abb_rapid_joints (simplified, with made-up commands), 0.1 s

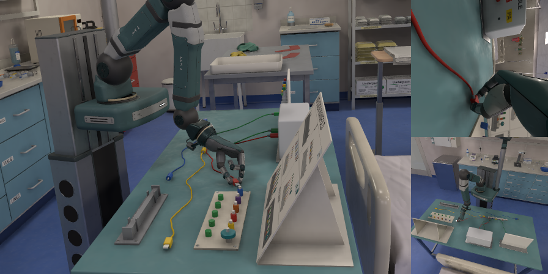R joints 5 46 142 -60 -52, 477 -55 14, 35 -51 -79, 83 56 1, 2, tips 15 35 124, 16 61 126, 7 43 67. Torso joints 699. Base. Camera 1035 -1273 554, -45 85 -29, 89 44 -8
MoveAbsJ [5.2,45.9,142.1,-59.7,-52.0], v10, fine, tool0;
g_MoveTo 1.7;
Set_thumb [15.1,35.3,123.8];
Set_index [16.2,60.6,126.0];
Set_middle [6.7,43.5,66.8];
Set_torso [699.4];
Set_base [0.0,0.0,0.0];

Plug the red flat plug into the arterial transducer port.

MoveAbsJ [5.3,46.1,142.0,-59.1,-52.1], v30, fine, tool0;
g_MoveTo 0.0;
Set_thumb [17.6,51.8,117.5];
Set_index [19.3,40.0,118.3];
Set_middle [6.7,43.5,63.9];
Set_base [0.1,0.0,0.0];
